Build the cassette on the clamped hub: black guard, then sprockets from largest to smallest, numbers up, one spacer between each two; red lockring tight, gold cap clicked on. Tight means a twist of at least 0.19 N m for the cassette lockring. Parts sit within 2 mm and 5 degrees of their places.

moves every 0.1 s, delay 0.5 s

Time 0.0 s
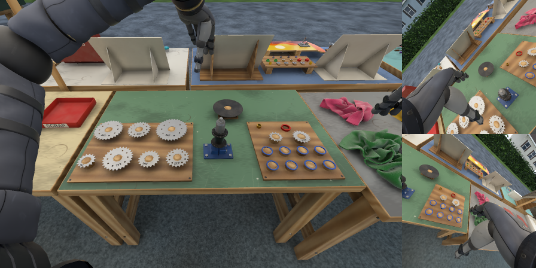C545 R591560315500600500528500596096t515488623i521606624m504606625r487607622l472604602e633550239 L499549370500600500472500404096t515512623i521394624m504394625r487393622l472396602e420531325 E516545

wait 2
Li501500500r500511501l500502501
Li502500500m501500500r500542494l502524507
Li502500500m502500500r502563467l506554496
Lr503549448l507560468
Ll505536455
Ll501509466
Ll500499485
Lr500499495
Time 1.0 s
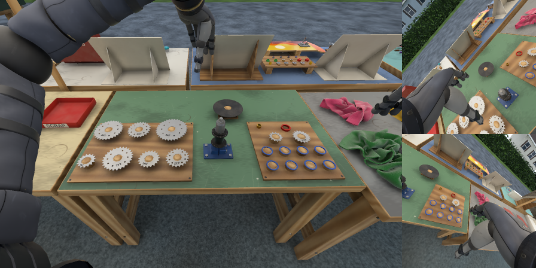C545 R591560315500600500528500596096t515488623i521606624m504606625r487607622l472604602e633550239 L499549370500600500472500404096t515512623i523395624m505394625r489452601l476440605e420531325 E516545

Ll500500497
Ri501500500r500489501l500498501
Ri502500500m501500500r500458494l502476507
Rm502500500r502437467l506446496
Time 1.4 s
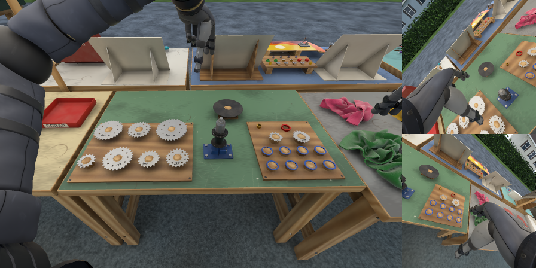C545 R591560315500600500528500596096t515488623i521606624m504606625r487607622l472604602e633550239 L499549370500600500472500404096t515512623i523394624m506394625r490461570l478461562e420531325 E516545

Rm502500500r503451448l507440468
Ri501500500l505464455
Rl501491466
Rl500501485
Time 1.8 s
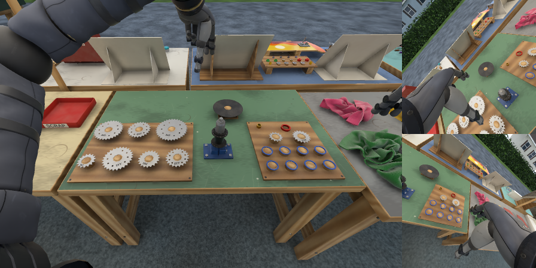C545 R591560315500600500528500596096t515488623i522605624m504606625r487588622l472596606e633550239 L499549370500600500472500404096t515512623i523394624m506394625r490460566l478461559e420531325 E516545

Rr500501495
Rl500500497 B500500506
B500500520
L498500500 B500500538
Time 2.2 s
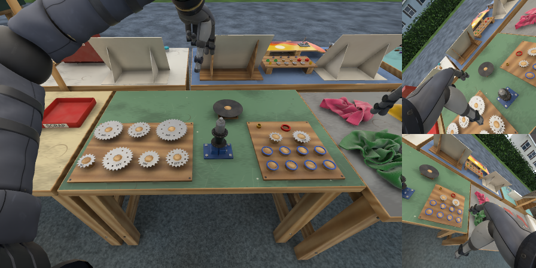C545 R591560315500600500528500596096t515488623i524605624m506606625r490539571l479538565e633550239 L499549370500600500472500404096t515512623i523394624m506394625r490460566l478461559e420531325 E516545

R497500501 B500500552
R496499502 B500500559
B500500558
B500500550
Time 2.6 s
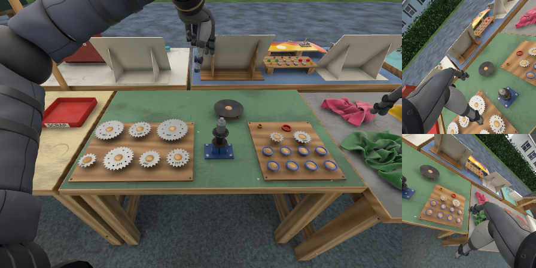C545 R591560315500600500528500596096t515488623i524605624m506606625r490540566l478539560e632550239 L499549370500600500472500404096t515512623i523394624m506394625r490460566l478461559e420531325 E516545

B500500536
R502500498 B500500518
B504500506
R502500499 L503500500 B514500504
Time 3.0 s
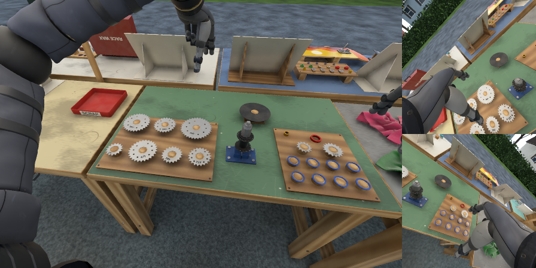C545 R591560316500600500528500596096t515488623i524605624m506606625r490540566l478539559e633550239 L499549370500600500472500404096t515512623i523394624m506394625r490460566l478461559e420531324 E516545

R502501501 B526500509
B538500514
B547501518
L499502504 B554501521
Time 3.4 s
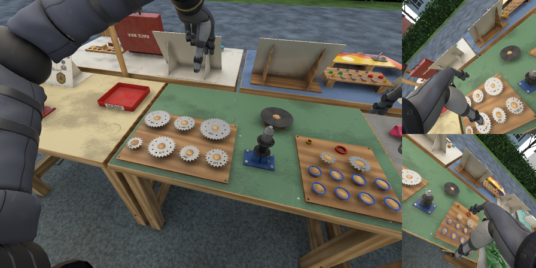C545 R591560316500600500528500596096t515488623i524605624m506606625r490540566l478539559e633550240 L499548370500600500472500404096t515512623i523394624m506394625r490460566l478461559e420531325 E516545

B559501522
B562501523
R500500501 L500500500 B562501524
B559501522
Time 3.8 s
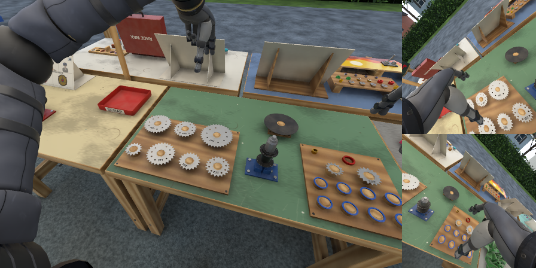C545 R591560315500600500528500596096t515488623i524605624m506606625r490540566l478539559e633550239 L499548370500600500472500404096t515512623i523394624m506394625r490460566l478461559e420531325 E516545

B554501520
B546501518
R499498496 L500498497 B536501514
B525500508
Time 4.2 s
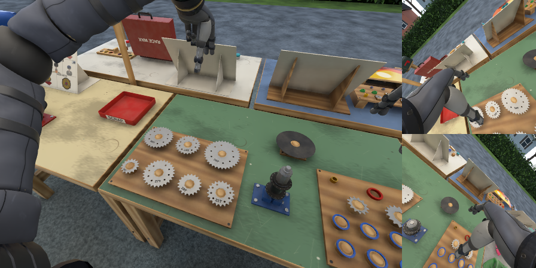C545 R591560316500600500528500596096t515488623i524605624m506606625r490540566l478539559e632550234 L499549369500600500472500404096t515512623i523394624m506394625r490460566l478461559e420531322 E516545

B513500503
R500499496
hold
hold
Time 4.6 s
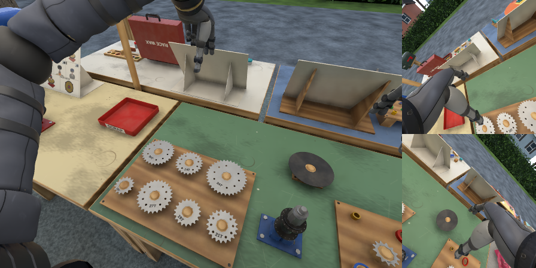C545 R591561315500600500528500596096t515488623i524605624m506606625r490540566l478539559e632550236 L499549369500600500472500404096t515512623i523394624m506394625r490460566l478461559e420531323 E516545

hold
L500501502
hold
hold
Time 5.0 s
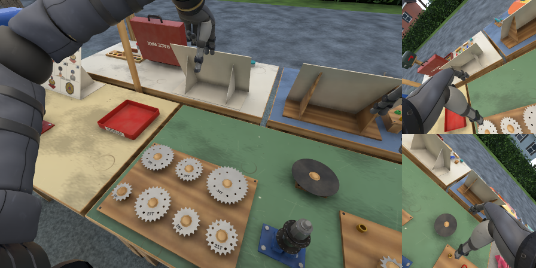C545 R591560315500600500528500596096t515488623i524605624m506606625r490540566l478539559e633550240 L499548370500600500472500404096t515512623i523394624m506394625r490460566l478461559e420531325 E516545

hold
E490505
E466517
E438531
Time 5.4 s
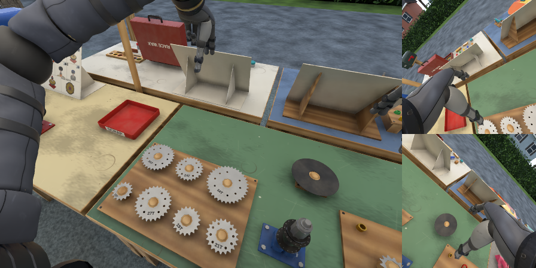C545 R591561315500600500528500596096t515488623i524605624m506606625r490540566l478539559e633550239 L499549370500600500472500404096t515512623i523394624m506394625r490460566l478461559e420531324 E516545

E423538
E430535
hold
hold
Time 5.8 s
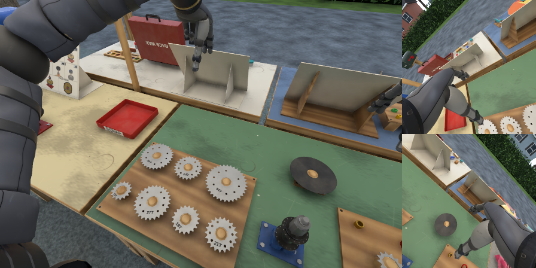C547 R584560323500600500520500598096t515488623i524605624m506606625r490540566l478539559e632549250 L488548370500600500480500402096t515512623i523394624m506394625r490460566l478461559e413530319 E512547

hold
hold
hold
hold
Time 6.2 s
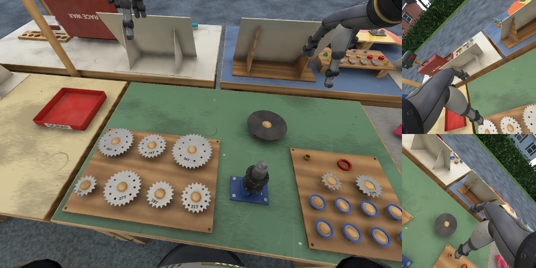C555 R557557344500600500494500600096t515488623i524605624m506606625r490540566l478539559e621546286 L452545364500600500506500400096t515512623i523394624m506394625r490460566l478461559e392528295 E497554

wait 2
R499500500
R497502499499500502500
R495503498497499503500
R493504497496498505500
R491506496495498506500
R489506496494499508500
